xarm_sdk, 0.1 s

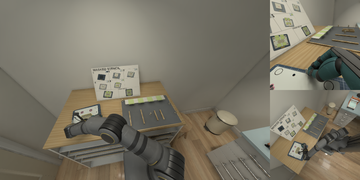R 450 365 40, 73 10 -68, 12 -99 -1, 0, tips 13 34 104, 17 42 105, 3 43 105. Base. Camera 22 146 660, 73 -13 -68, -17 -99 0
arm.set_servo_cartesian([450.5, 365.0, 39.8, -179.3, -47.4, 6.6])
arm.set_gripper_position(0)
arm.move_thumb(13.0, 33.9, 103.7)
arm.move_index(17.1, 41.7, 105.3)
arm.move_middle(3.5, 42.6, 104.6)
base.move(0.0, 0.0, 0.0)

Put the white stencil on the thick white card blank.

arm.set_servo_cartesian([450.6, 365.0, 39.9, -179.3, -47.7, 6.9])
arm.move_thumb(17.3, 59.9, 89.6)
arm.move_index(15.4, 23.4, 96.0)
arm.move_middle(4.1, 34.1, 99.7)
base.move(0.1, 0.2, 0.0)
